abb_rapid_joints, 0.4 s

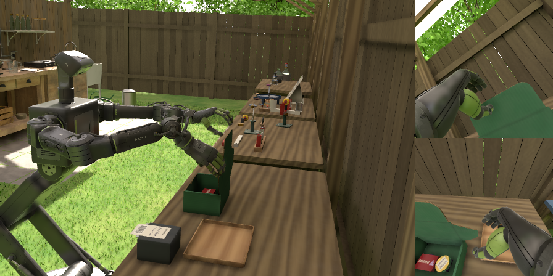R joints 90 36 -75 67 80 -56 55, 693 -172 1037, 11 57 -82, 98 -22 -2, 66, tips 15 7 124, 21 87 126, 4 87 126, -12 87 122, -28 89 109. L joints 89 24 -80 89 2 -62 84, 699 42 1132, 81 -8 -58, -58 -1 -82, 44, tips 15 -17 124, 21 -76 125, 4 -76 125, -12 -77 122, -27 -79 109. Torso joints 355. Base. Camera 962 -1571 1514, -19 95 -25, 98 21 5
T_ROB_R: MoveAbsJ [90.4,36.5,-74.6,66.8,80.2,-56.2,55.4], vmax, fine, tool0;
T_ROB_R: g_MoveTo 65.5;
T_ROB_R: Set_thumb [15.1,6.6,124.4];
T_ROB_R: Set_index [21.4,86.9,125.5];
T_ROB_R: Set_middle [3.9,87.3,125.6];
T_ROB_R: Set_ring [-12.5,87.1,121.5];
T_ROB_R: Set_little [-27.9,89.3,109.2];
T_ROB_L: MoveAbsJ [89.2,23.7,-80.3,89.0,1.9,-61.7,83.6], vmax, fine, tool0;
T_ROB_L: g_MoveTo 43.8;
T_ROB_L: Set_thumb [14.7,-17.2,124.2];
T_ROB_L: Set_index [20.9,-76.0,125.2];
T_ROB_L: Set_middle [4.1,-76.0,124.8];
T_ROB_L: Set_ring [-12.4,-77.3,121.6];
T_ROB_L: Set_little [-27.3,-79.3,109.2];
Set_torso [355.5];
Set_base [0.0,0.0,0.0];

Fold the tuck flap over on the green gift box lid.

T_ROB_R: MoveAbsJ [86.4,36.8,-69.5,61.3,87.2,-50.8,47.6], vmax, fine, tool0;
T_ROB_R: Set_thumb [15.0,6.2,124.4];
T_ROB_R: Set_index [21.3,87.1,125.5];
T_ROB_R: Set_middle [3.8,87.3,125.6];
T_ROB_R: Set_ring [-12.4,86.6,121.3];
T_ROB_L: MoveAbsJ [89.2,23.4,-80.2,88.7,1.7,-61.6,83.6], vmax, fine, tool0;
T_ROB_L: g_MoveTo 44.1;
T_ROB_L: Set_thumb [14.7,-16.9,124.2];
T_ROB_L: Set_index [20.9,-76.4,125.2];
T_ROB_L: Set_middle [4.1,-75.8,124.8];
T_ROB_L: Set_ring [-12.4,-77.2,121.6];
T_ROB_L: Set_little [-27.2,-79.4,109.2];
